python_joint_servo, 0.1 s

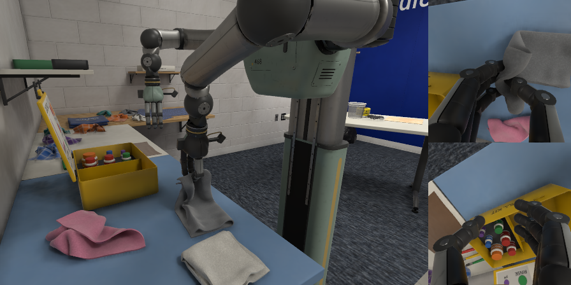R joints 116 74 -120 127 -82 3 71, 394 -368 216, 0 1 -100, 33 94 1, 45, tips 0 -32 145, 23 30 147, 0 30 147, -23 31 147. L joints 87 15 -109 113 -58 -10 87, 381 -46 109, -3 -25 -97, 10 96 -25, 3, tips 0 15 143, 23 6 144, 0 -5 148, -23 6 143. Torso joints 770. Base. Camera 676 580 412, -49 -83 -28, -86 51 1
right.servo_j([2.026, 1.289, -2.090, 2.215, -1.426, 0.051, 1.237])
right.gripper.move(0.045)
right.move_thumb(0.000, -0.032, 0.145)
right.move_index(0.023, 0.030, 0.147)
right.move_middle(0.000, 0.030, 0.147)
right.move_ring(-0.023, 0.031, 0.147)
left.servo_j([1.525, 0.268, -1.909, 1.965, -1.006, -0.168, 1.525])
left.gripper.move(0.003)
left.move_thumb(0.000, 0.015, 0.143)
left.move_index(0.023, 0.006, 0.144)
left.move_middle(0.000, -0.005, 0.148)
left.move_ring(-0.023, 0.006, 0.143)
torso.move(0.770)
base.move(0.000, 0.000, 0.000)

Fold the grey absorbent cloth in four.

right.servo_j([2.026, 1.288, -2.089, 2.216, -1.426, 0.051, 1.239])
right.move_thumb(0.000, -0.033, 0.145)
right.move_middle(0.000, 0.031, 0.146)
right.move_ring(-0.023, 0.030, 0.147)
left.servo_j([1.507, 0.343, -1.914, 1.998, -0.960, -0.180, 1.468])
left.gripper.move(0.000)
left.move_thumb(0.000, 0.000, 0.136)
left.move_index(0.023, 0.010, 0.141)
left.move_middle(0.000, 0.011, 0.141)
left.move_ring(-0.023, 0.010, 0.141)
